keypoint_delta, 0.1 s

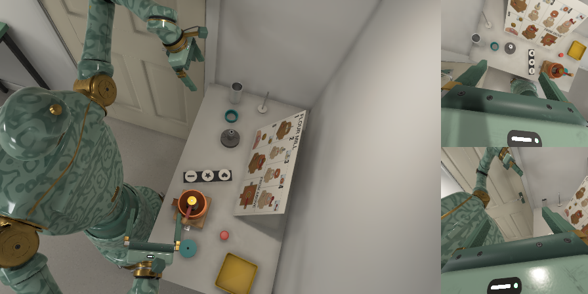R -123 826 166, 4 7 100, 98 18 -6, 110. L -29 795 618, 43 90 -8, -17 -1 -99, 110. Base. Camera 1260, 6 91 41, 100 -6 0

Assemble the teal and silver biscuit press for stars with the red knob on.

R500500501 L521529514498496494502502493
